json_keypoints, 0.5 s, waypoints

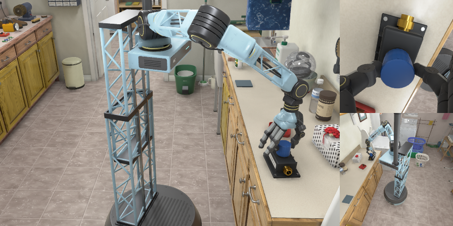R 710 -140 115, 0 0 -100, -84 -54 0, 49, tips 0 -35 175, 30 103 174, 0 37 177, -30 95 176. Base. Camera 677 -1508 962, -30 83 -47, 94 33 -2
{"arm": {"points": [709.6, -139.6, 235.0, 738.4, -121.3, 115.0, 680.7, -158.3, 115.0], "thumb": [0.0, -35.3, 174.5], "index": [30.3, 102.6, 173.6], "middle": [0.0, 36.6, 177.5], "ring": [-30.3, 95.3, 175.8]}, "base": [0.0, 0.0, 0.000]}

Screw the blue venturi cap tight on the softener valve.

{"arm": {"points": [710.3, -140.0, 239.5, 741.7, -120.7, 119.6, 679.4, -159.0, 119.4], "thumb": [0.0, -38.9, 174.7], "index": [30.3, 102.7, 174.1], "middle": [0.0, 38.8, 177.8], "ring": [-30.3, 97.1, 174.9]}, "base": [-0.1, 0.0, 0.000]}
